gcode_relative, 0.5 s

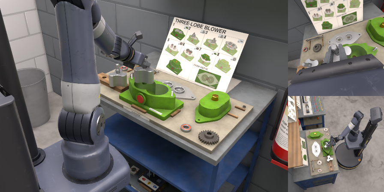R 480 167 197, 81 6 -58, 8 -100 1, 19. Base. Camera -256 -579 685, 59 61 -53, 72 -70 0

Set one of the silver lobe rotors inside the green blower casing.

G91 G1 X0.1 Y-0.9 Z-11.9 A0.0 B0.0 C0.0 S0.0
